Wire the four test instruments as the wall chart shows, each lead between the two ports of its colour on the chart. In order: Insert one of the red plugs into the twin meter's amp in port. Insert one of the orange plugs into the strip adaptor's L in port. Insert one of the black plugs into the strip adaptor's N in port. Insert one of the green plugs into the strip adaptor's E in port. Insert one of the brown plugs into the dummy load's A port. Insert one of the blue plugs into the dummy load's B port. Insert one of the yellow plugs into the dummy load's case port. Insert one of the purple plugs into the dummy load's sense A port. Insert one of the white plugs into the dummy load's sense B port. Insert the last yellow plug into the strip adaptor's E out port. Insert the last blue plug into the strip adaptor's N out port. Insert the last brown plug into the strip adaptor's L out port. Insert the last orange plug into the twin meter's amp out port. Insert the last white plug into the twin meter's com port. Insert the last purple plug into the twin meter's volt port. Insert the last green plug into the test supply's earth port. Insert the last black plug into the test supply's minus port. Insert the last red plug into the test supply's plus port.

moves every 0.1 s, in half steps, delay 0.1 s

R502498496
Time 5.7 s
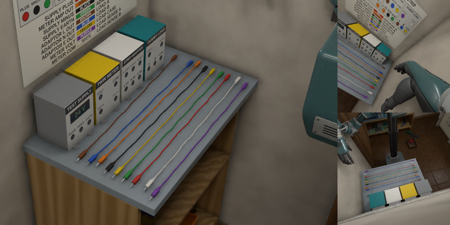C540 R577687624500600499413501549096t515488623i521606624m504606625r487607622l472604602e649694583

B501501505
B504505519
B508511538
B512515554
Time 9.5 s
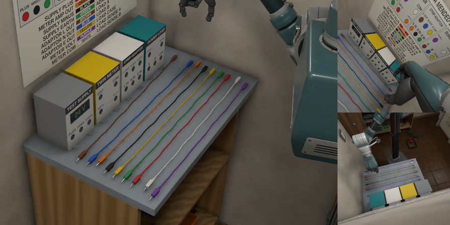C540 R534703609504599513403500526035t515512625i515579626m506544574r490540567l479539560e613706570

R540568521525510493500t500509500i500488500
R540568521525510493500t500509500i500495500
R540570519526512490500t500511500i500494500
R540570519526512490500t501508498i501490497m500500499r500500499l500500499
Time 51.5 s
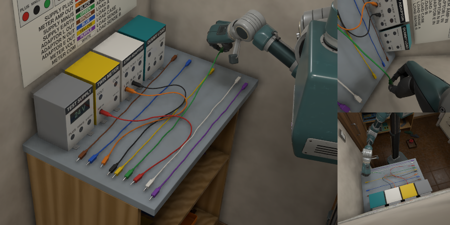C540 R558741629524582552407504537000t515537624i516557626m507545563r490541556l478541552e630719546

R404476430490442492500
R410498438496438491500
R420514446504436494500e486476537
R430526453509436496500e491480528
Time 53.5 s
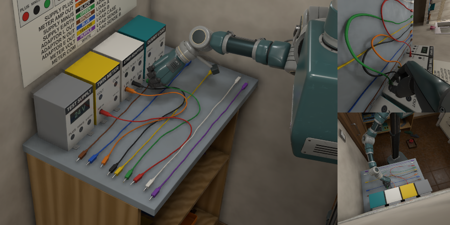C540 R506765611447570548451520415000t514536625i516557626m507545563r490543556l478541551e609709569

Rt501509497i501490497
R497498499501504502500t501510497l501500500
R494496501501508502500i502489497r500500499
R492496502m500500499
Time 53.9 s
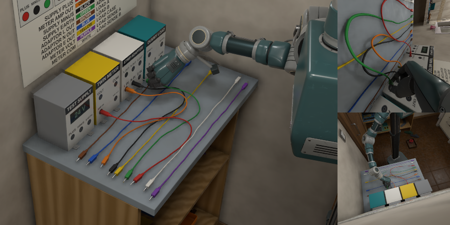C540 R505766612447570548450520416000t514536625i516558626m507545563r490543557l478541552e609709569

R492496502i502489496l500500499
R491498504
R491498504
R491498504
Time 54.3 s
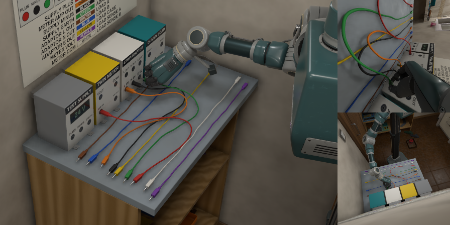C540 R503765613448570550448520417000t514536625i516557626m507545563r490542556l478542551e606709569

R492498502
R494498501
Rt501513496i502488496r499501500
Rt501515495i502486495
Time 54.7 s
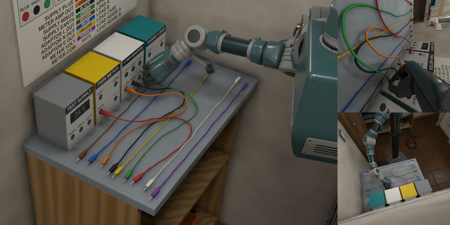C540 R502765614448570550448520417000t515536625i516557626m507545563r490542556l478541551e605709569

Rt501517494i502484494
Rt502520492i503481492
R495496503t503529487i505472486m500500501
R488494508t504532484i506469483
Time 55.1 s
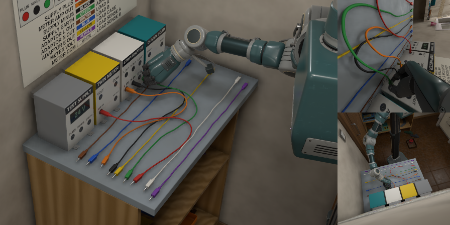C540 R502765614448570550448520417000t515537624i517557626m507545563r489543556l478542551e604709569

R484494512t503531485i504468483
R482494513t504531485i505468483m500500499
R480492514
R476492515
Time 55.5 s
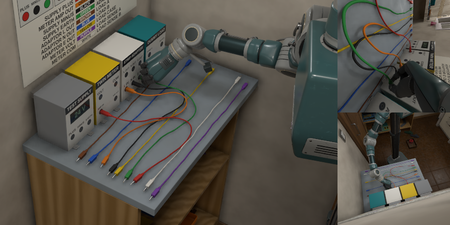C540 R500765615449570549448520417000t515538624i517557626m507545563r489543556l478542551e601709570

R477494517
R481492515
hold
hold
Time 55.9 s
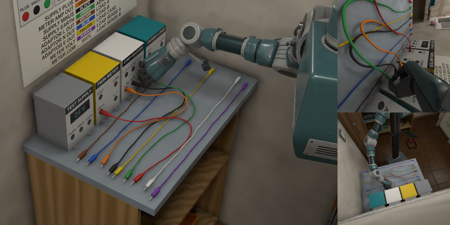C540 R499765616449571549448520417000t516538624i517557626m507545562r489543556l478542551e599709570

R494494505
R503494497t502524490i503475488
R506494495t501508497i501491497
R507490492t501500500i500501500
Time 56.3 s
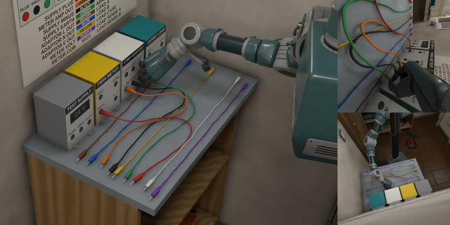C540 R499765615449570549448520417000t516538624i517557626m507545562r489543556l478542551e601709570

R513462490499506503500t500499500
R524432491494512507500t500499500i499501500
R547422503484524514500t500497500i500502500m500500501r500499501l500500501
R563434517476536520500t500493500i499506499m500499505r500498503l500499504
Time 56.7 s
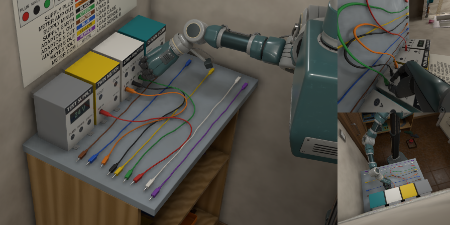C540 R502756614449570550442516420001t516536624i517559626m507545562r489543556l478541551e611706571

R565452536473544523500t499494500m500499504r501497504l500499503
R559470552477548526500t499495500m500499507r500499506l501498505
R546488567481550526500i499501500l501500503
R533498577488552521500m499501504r500499503l500501503
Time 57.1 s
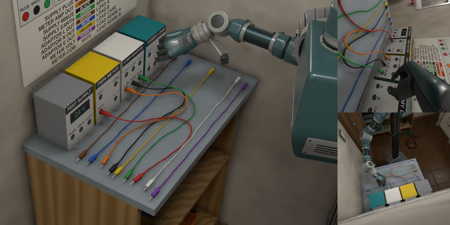C540 R515747623454570554419491442009t515530624i516565625m507544569r490540562l478540556e621709564

R520508586494556516500m499500502r500500502l500500502
R513514591498558510500m500500502r500500502
R510524592499558503500m500500502r500500502
R510532592501556497500m500500502l501500501
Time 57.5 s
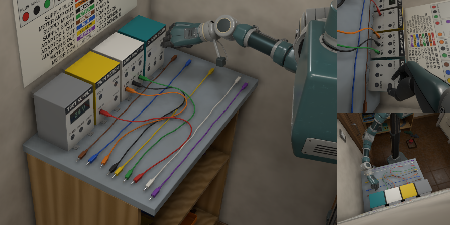C540 R520749643470569566405480478010t515529624i516565625m506544572r490540565l478540558e615713563

R508548575503550492500l501500501
R507562554502540490500m500500501
R502562532501524493500l500499501
R497556517
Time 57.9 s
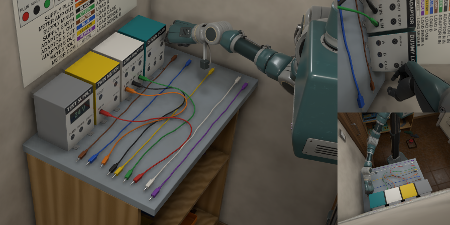C540 R524759657495570572402484508008t515529624i516560625m506543574r490540566l479540559e601718560

R495536509501504497500i499506501
R493518503i499507501
Ri499507501
R493500494i499508501
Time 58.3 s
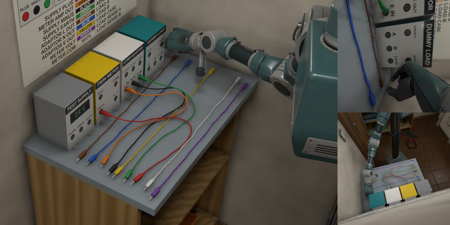C540 R524765659496569572402484511008t515529624i516561625m506544574r490540566l478539560e600718560

hold
Ri499508501
R491502495
R488514497502506495500i499508501
R483528497501512493500
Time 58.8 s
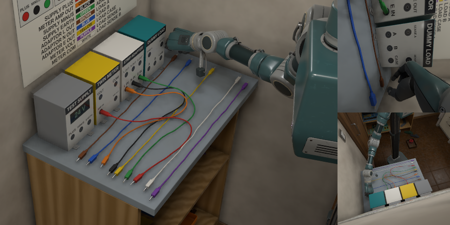C540 R525766659498569572402484512010t515529624i515564625m506544574r490540566l478539560e598718560

R482536495
R484534494501504493500
R490526492498502481500e460506490
R495518489496502469500e453510484
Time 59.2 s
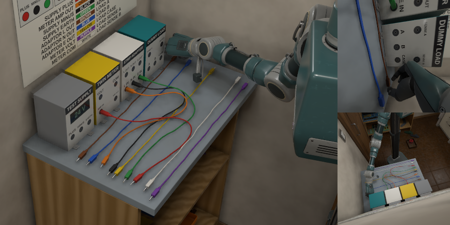C540 R525772659503570572402488516010t515529624i515564625m506544574r490540566l478539560e594720558

R493510490496502473500e460506490
R488508492t500502500i500503500e470500496
Rt500505500i500501500
Ri500501500
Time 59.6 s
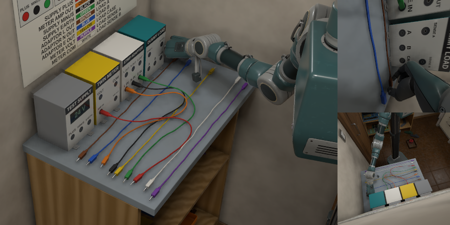C540 R526773658509570570401497516008t515530624i515563625m506543574r490540566l478539560e590721557

Rt500504500i500501500
Rt500504500
hold
Rt500504500
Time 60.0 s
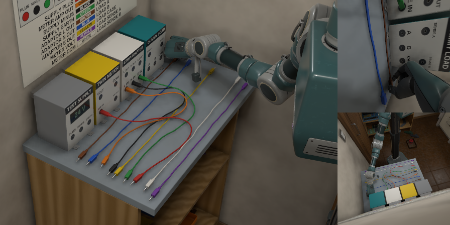C540 R526773658509570570401497516002t515535624i515561625m507543573r490540566l478539560e590721557

Rt500500499i500501501
Rt501505498i501495499m500501500r500500499l501500499
Rt501511496i502489497m500500498r500500497l501500497
Rt501514495i502486495m500500497
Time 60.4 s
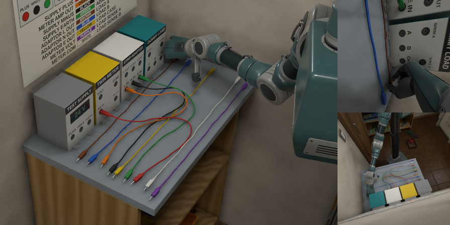C540 R525773658509570570401497516000t515537624i516560625m507543572r490540565l479539559e590721557

Rm500500497r500500497l501500497
Rt502514496m500500497r500500497l501501497
Rt502514495i502489496m499500497
R490502498i502490496m499500497r500500497l500500498
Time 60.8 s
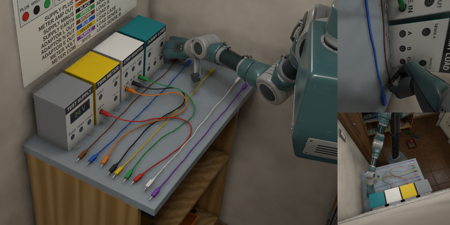C540 R525773658510570571401498516000t515537624i516558624m507542567r490540561l479540555e590721556

Rt503516494m500501498r500501497l500500498
R492496497500500496500
R494468492498496496500m500501499r500501498l500501498
R500432485496490495500
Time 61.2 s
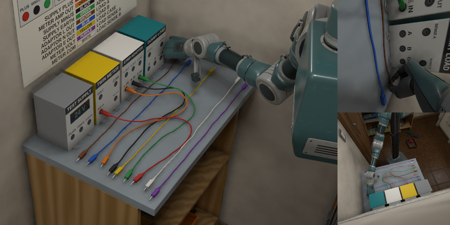C540 R525773658510571570401499515000t515537624i516558624m507543565r490540558l479540553e590721557

R517404475487476495500m500501499r500501498e563478531
R531400462474462492500e581456551
R537410450471450489500t502514495m500501499r499501499l500501499e579444556
R530424440474444487500
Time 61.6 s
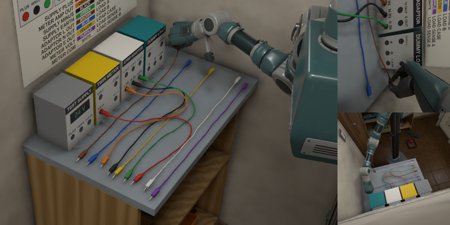C540 R528755652500578562400503496000t515539623i516559625m507544564r490541556l479541552e602717561

R519444425480442485500
R506462413488440483500m500501499r500502499
R497482407496440486500
R490500406505440491500
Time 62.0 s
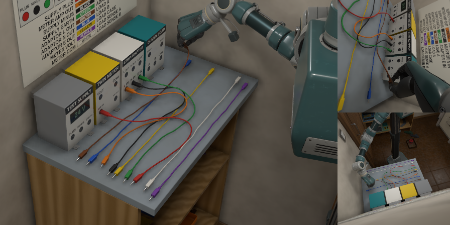C540 R531745637486586550411511456000t515539623i516559625m507545563r490543556l478541551e614708568

R484522413512440497500
R480540423517440503500
R477564445519442509500
R471578470521448512500
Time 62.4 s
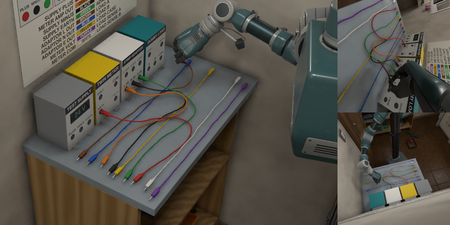C540 R527751620466581548436517425000t515539623i516559625m507545562r490543555l478541551e618709566

R456574496517460512500
R447556513511470510500
R447530524t503513495
R455508523501494502500
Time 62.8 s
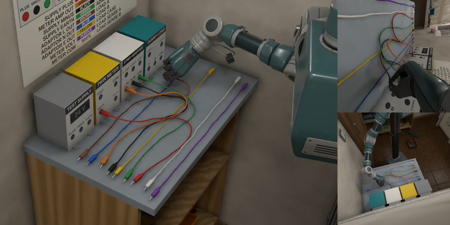C540 R517765621447573544456521413000t515539623i516559625m507545562r490543555l478541551e609712565

R474496514
R489496505
hold
hold
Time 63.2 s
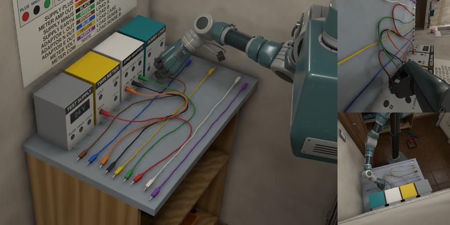C540 R511765624447573543457521412000t515539623i516559625m507545562r490543555l478541551e600711568

hold
hold
hold
hold
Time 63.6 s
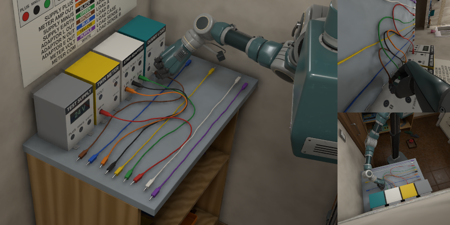C540 R511765624447573544457521412000t515539623i516559625m507545562r490543555l478541551e600711568

hold
Rt504514495
hold
R502498499501500502500
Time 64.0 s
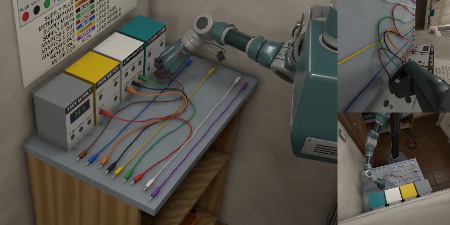C540 R511765624447573544457521412000t516539623i516559625m507545562r490543555l478541551e600711568

R501496502502498504500
R501496506501496506500
R497496508
R494496505
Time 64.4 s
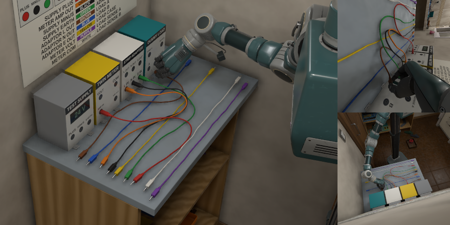C540 R511765625444571543458520412000t517539623i516560625m507545562r490543555l478541551e600711568

R493498503
R492498502
R490498502
R491496504
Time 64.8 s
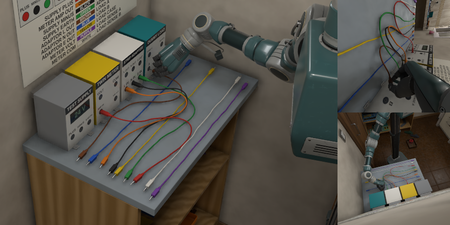C540 R509765626444571543458520411000t518539623i516560625m507545562r490543555l478541551e597711569

Rt500513495
hold
hold
R506498495
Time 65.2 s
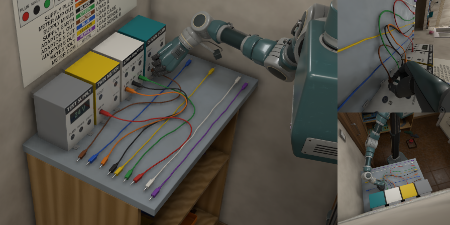C540 R509765627444571543458520411000t517539623i516560625m507545562r490543555l478541551e596710569

R512498492
R512496492
hold
R502494499
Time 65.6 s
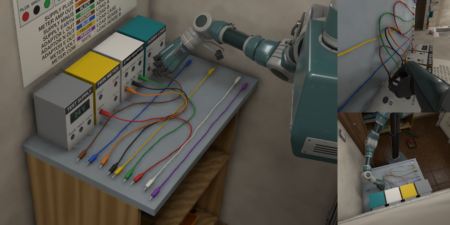C540 R510764626444571543458520412000t517539623i516560625m507545562r490543555l478541551e598711569

R496496502
R493496503
R491498504
R491496504
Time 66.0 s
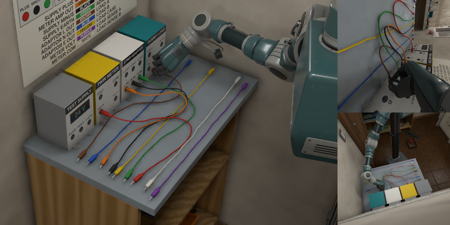C540 R509764627444571543458520411000t516539623i516560625m507545562r490543555l478541551e596710569

R491496504
hold
hold
hold
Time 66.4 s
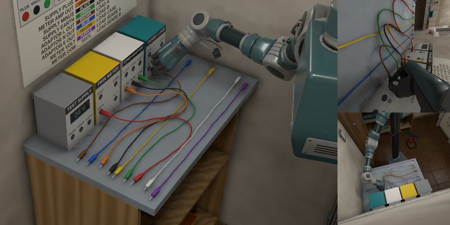C540 R508764628444571543458520411000t517539623i516560625m507545562r490543555l478541551e594710570

hold
R493496503t501516494i502485495r500500501
R486494509t502525488i504475489m500500501
R482494513t502528486i504473487
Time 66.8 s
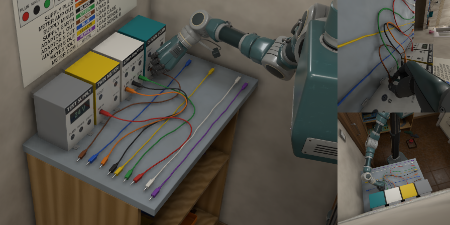C540 R507764628444571543458520411000t517540623i516560625m507545562r490543556l478542551e594709570

R479494516i505472487
R475492518t501526487
R474492516i504471486m500500499r500500499
R476492515
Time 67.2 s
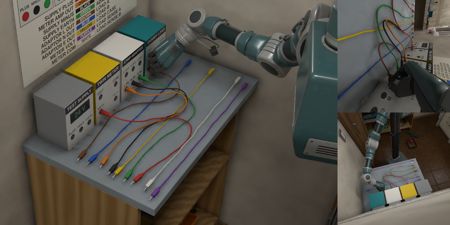C540 R505764630444572542459520411000t520542622i515561625m507545563r490543556l478541551e590708571

R480494514
R480494514
hold
hold
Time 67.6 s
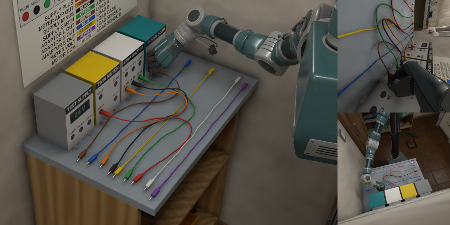C540 R505764630445572542459520411000t522543622i516561625m507545562r490543556l478541551e588707572

R493494503
R504494494t498518492i504477491
R507494492t499507498i501492498
R510492489t500500499i497500500
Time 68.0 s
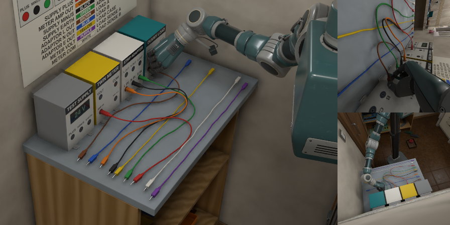C540 R505763630444571543458520411000t522542622i525562626m507545562r490543556l478541551e591708571

R514470487499508498500t500499499i493501499
R517446488497518497500t500499499i498501499
R522440490495534494500t499496501i498502500m500499502r500499501l500499501
R521452493490550492500t496493502i498501500m500499505r500499502l501498503
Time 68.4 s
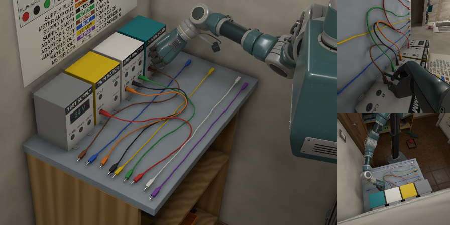C540 R508756628449573546451520415000t522541622i517563625m507545562r490543556l478541551e597709571

R522462496488558492500t495492502m500499506r500498506l501498505e534508489
R526470499487560495500t495494501m500500503r500499504e526512486
R529476502485560496500t497496501m500498504r500499507
R531478505486560498500m500498504r500499505l500500502
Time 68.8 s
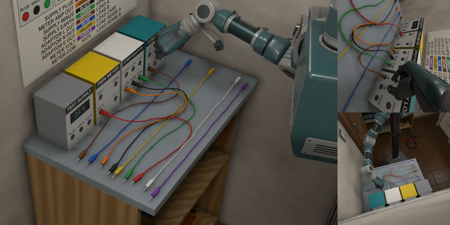C540 R514749629477580555419516444007t516532624i516564625m507543568r490541562l479539556e607711568

R533482509487562500500r500499503
R533488514487562501500m499500502r500500501l500500502
R532490523490562502500m499501502r500500501
R531496530494560505500l500500502e481524478
